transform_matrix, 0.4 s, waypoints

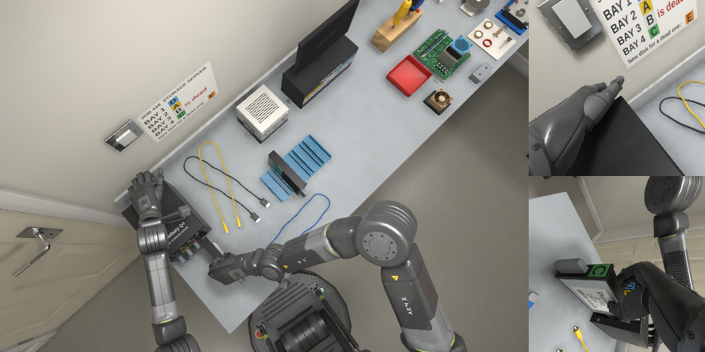R 457 71 109, 58 14 -80, -19 98 4, 21, tips 15 32 124, 24 68 125, 7 68 125, -10 43 56, -22 42 51. L 749 130 108, 30 -15 -94, -95 1 -31, 0, tips 65 -96 80, 23 -80 105, 5 -84 111, -13 -78 106, -32 -68 91. Base. Camera 420 -53 1069, 19 -12 -97, -54 -84 0
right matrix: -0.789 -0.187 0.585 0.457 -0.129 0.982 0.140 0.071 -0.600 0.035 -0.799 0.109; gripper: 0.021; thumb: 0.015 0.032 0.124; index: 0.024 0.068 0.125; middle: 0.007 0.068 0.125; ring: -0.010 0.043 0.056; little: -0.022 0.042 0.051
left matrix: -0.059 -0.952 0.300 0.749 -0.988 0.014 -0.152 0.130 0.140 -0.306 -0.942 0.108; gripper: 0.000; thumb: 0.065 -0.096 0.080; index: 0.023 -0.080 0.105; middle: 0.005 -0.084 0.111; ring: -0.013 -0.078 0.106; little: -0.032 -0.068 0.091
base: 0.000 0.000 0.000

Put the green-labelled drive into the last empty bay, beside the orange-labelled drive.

right matrix: -0.789 -0.187 0.585 0.468 -0.126 0.982 0.142 0.071 -0.601 0.038 -0.798 0.110; gripper: 0.006; thumb: 0.015 0.056 0.115; index: 0.023 0.056 0.122; middle: 0.006 0.056 0.120; little: -0.021 0.041 0.051
left matrix: -0.060 -0.952 0.301 0.749 -0.988 0.014 -0.152 0.129 0.140 -0.306 -0.942 0.108; thumb: 0.065 -0.096 0.079
